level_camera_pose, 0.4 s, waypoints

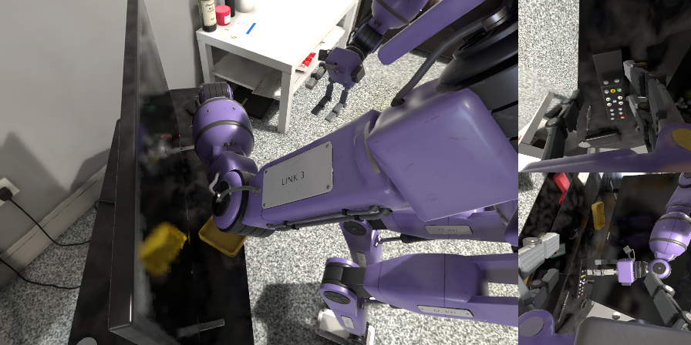R 162 572 673, -63 40 -67, -40 -90 -17, 128. L -122 710 634, -10 96 25, -87 3 -49, 68. Camera 801, 1 80 60, 100 -1 0
R540643418437540433460410483128 L469678409490596525413503451068

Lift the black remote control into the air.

R541643418 L466680410487596526411500455068
